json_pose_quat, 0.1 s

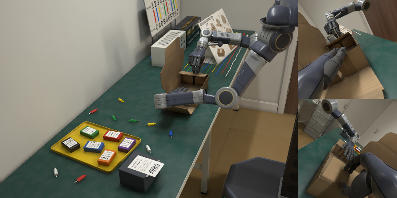R 480 -78 99, 1 39 -92, 1 92 39, 32, tips 16 29 121, 23 77 126, 6 76 125, -10 40 66, -21 39 60. L 477 170 7, -12 -45 -89, -9 89 -44, 28, tips 51 -105 74, 27 -143 97, 5 -153 102, -17 -145 97, -40 -122 85. Base. Camera -8 1482 858, 40 -77 -50, -90 -43 -5
{"right": {"position": [0.480, -0.078, 0.099], "rotation": [0.006, 0.005, 0.980, 0.198], "gripper": 0.032, "thumb": [0.016, 0.029, 0.121], "index": [0.023, 0.077, 0.126], "middle": [0.006, 0.076, 0.125], "ring": [-0.010, 0.040, 0.066], "little": [-0.021, 0.039, 0.060]}, "left": {"position": [0.477, 0.170, 0.007], "rotation": [0.068, 0.030, -0.971, 0.227], "gripper": 0.028, "thumb": [0.051, -0.105, 0.074], "index": [0.027, -0.143, 0.097], "middle": [0.005, -0.153, 0.102], "ring": [-0.017, -0.145, 0.097], "little": [-0.040, -0.122, 0.085]}, "base": [0.000, 0.000, 0.000]}

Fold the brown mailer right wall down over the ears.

{"right": {"position": [0.479, -0.074, 0.083], "rotation": [0.003, 0.001, 0.980, 0.200], "gripper": 0.054, "thumb": [0.015, 0.006, 0.125], "index": [0.023, 0.076, 0.126], "middle": [0.006, 0.076, 0.126], "ring": [-0.010, 0.040, 0.067]}, "left": {"position": [0.476, 0.169, 0.002], "rotation": [0.075, 0.030, -0.971, 0.225], "gripper": 0.029, "thumb": [0.051, -0.105, 0.075], "ring": [-0.017, -0.145, 0.098], "little": [-0.041, -0.122, 0.086]}}
